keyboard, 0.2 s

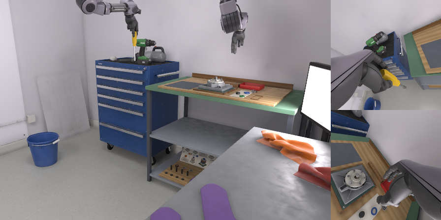R 450 114 1738, 0 100 0, 16 0 99, 52, tips 15 13 125, 24 80 125, 5 80 125, -11 40 66, -27 37 59. L -215 24 1898, 1 100 0, -17 0 -99, 21, tips 15 -28 124, 22 -64 125, 5 -65 125, -12 -43 56, -28 -40 51. Base. Camera 1243, 0 29 96, 100 -1 0

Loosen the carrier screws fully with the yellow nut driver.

L> x15 B -2 3 4.2
